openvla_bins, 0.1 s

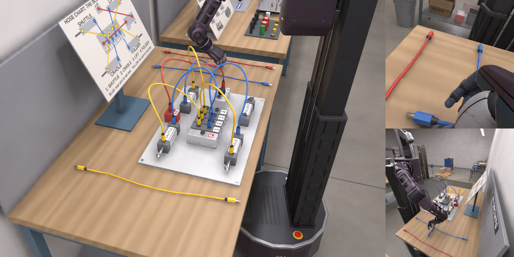R 130 -326 1852, 15 44 88, 87 36 -33, 15, tips 13 20 105, 13 59 105, 5 36 62, -8 34 56, -18 33 50. Base. Camera 1839, -1 -77 -64

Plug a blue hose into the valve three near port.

130 128 132 120 122 132 47 128 128 128 128 128 128 128 128 128 128 128 128 128 128 128 128 128 128
